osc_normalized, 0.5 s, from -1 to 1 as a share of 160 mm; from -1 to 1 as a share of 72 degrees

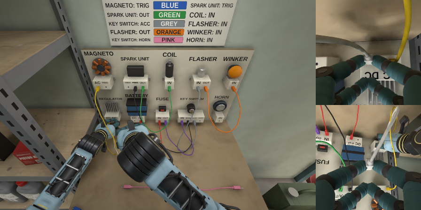R 450 90 1068, 74 27 -62, -34 94 0, 5, tips 19 -9 129, 19 12 130, -19 3 130, -19 -6 130. L 651 225 889, 89 -9 -44, 12 99 3, 6, tips 19 11 130, 19 -11 130, -19 -6 130, -19 4 131. Base. Head 0 41. Camera 138 1 1460, 75 0 -66, 0 -100 0

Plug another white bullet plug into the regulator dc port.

[-0.003, 0.001, 0.001, 0.000, 0.000, 0.000, 1.00, 0.000, 0.000, 0.000, 0.000, 0.000, 0.000, 0.000, 0.000, 0.000, 0.000, 0.000, 0.000, 0.052, 0.007, 0.024, -0.008, -0.053, 0.021, 1.00, 0.000, -0.005, -0.005, 0.000, 0.006, -0.006, 0.000, 0.006, -0.006, 0.000, -0.006, -0.006, 0.000, 0.000, 0.000, 0.000, 0.000]
